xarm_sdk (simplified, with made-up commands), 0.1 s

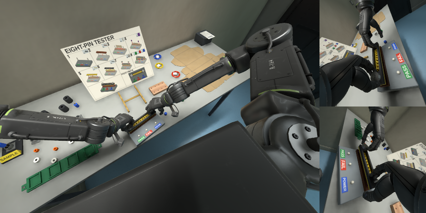R 386 -122 885, 1 1 -100, 50 87 2, 43, tips 13 12 104, 20 67 105, 5 67 105, -8 34 55, -18 33 50. L 367 28 887, 0 1 -100, -63 78 0, 19, tips 13 -24 104, 20 -55 106, 5 -55 105, -9 -36 47, -18 -35 43. Base. Camera 114 -27 1434, 47 -21 -86, -40 -92 0
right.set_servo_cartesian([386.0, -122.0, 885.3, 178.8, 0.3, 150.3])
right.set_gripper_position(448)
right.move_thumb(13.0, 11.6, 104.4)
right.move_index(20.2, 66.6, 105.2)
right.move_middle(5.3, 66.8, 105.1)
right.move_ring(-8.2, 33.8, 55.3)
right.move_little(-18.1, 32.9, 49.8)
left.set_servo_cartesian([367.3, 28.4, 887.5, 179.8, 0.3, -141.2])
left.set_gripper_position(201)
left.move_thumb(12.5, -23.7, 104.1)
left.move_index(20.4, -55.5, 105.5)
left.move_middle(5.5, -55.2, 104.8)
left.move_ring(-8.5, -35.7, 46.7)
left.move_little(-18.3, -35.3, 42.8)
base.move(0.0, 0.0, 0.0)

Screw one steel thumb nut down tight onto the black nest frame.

right.set_servo_cartesian([385.0, -123.9, 878.7, 180.0, 0.0, 150.1])
right.set_gripper_position(437)
right.move_thumb(13.0, 11.7, 104.4)
right.move_index(19.5, 67.6, 105.7)
right.move_middle(5.1, 65.5, 106.2)
right.move_little(-17.9, 32.9, 49.9)
left.set_servo_cartesian([367.5, 28.5, 887.0, 180.0, 0.0, -161.7])
left.set_gripper_position(41)
left.move_thumb(13.6, -44.5, 96.6)
left.move_index(18.4, -42.6, 101.1)
left.move_middle(5.3, -45.9, 101.2)
left.move_ring(-9.0, -35.1, 47.1)
left.move_little(-17.9, -34.5, 42.9)
